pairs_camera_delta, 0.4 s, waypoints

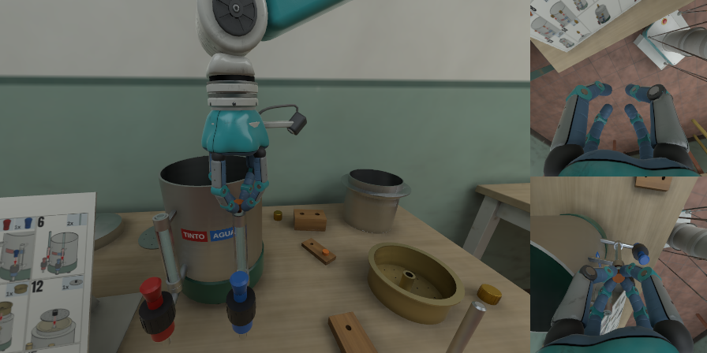R -38 35 288, 0 94 35, -46 31 -83, 10, tips 0 -12 122, 11 0 123, 0 12 123, -12 0 123. L -445 72 -9, 1 94 35, 91 -16 39, 30, tips 0 22 123, 22 0 123, 0 -22 123, -22 0 123. Base. Camera 396, 0 -93 -35

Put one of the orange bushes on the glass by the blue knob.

R: position x=+0 y=+6 z=+2 grip=-10 thumb thumb_x=+0 thumb_y=+15 thumb_z=-9 index index_x=-26 index_y=+1 index_z=-17 middle middle_x=+0 middle_y=-25 middle_z=-18 ring ring_x=+26 ring_y=+1 ring_z=-17 | L: position x=+0 y=+0 z=+0 grip=+1 thumb thumb_x=+0 thumb_y=+0 thumb_z=+0 index index_x=+0 index_y=+0 index_z=+0 ring ring_x=+0 ring_y=+0 ring_z=+0 | base forward=+0 left=+0 turn_left=+0.0
